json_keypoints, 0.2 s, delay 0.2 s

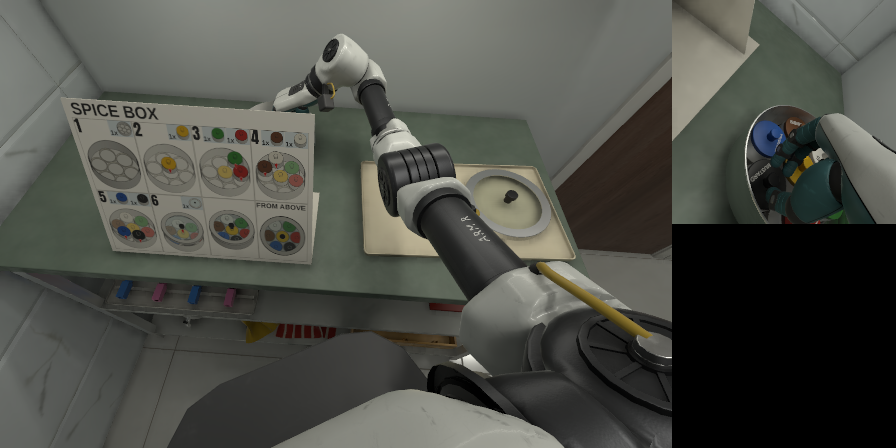R 675 -161 74, 4 6 -100, 48 87 7, 19, tips 15 28 124, 24 63 126, 6 61 125, -10 43 56, -22 42 50. Base. Camera 100 -31 591, 48 -22 -85, -37 -93 3
{"arm": {"points": [670.5, -167.9, 193.3, 665.6, -177.7, 72.3, 684.3, -143.7, 75.0], "thumb": [14.7, 27.8, 124.3], "index": [24.5, 62.8, 125.9], "middle": [6.1, 60.7, 124.9], "ring": [-10.0, 43.0, 55.8], "little": [-22.0, 42.1, 50.4]}, "base": [0.0, 0.0, 0.000]}

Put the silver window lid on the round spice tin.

{"arm": {"points": [623.5, -228.8, 224.8, 614.9, -245.9, 103.5, 638.4, -198.9, 106.6], "thumb": [14.7, 23.1, 124.2], "index": [23.5, 70.8, 125.7], "middle": [6.1, 70.5, 124.9], "ring": [-9.9, 41.3, 62.2], "little": [-20.9, 38.9, 57.9]}, "base": [0.0, -0.1, 0.000]}
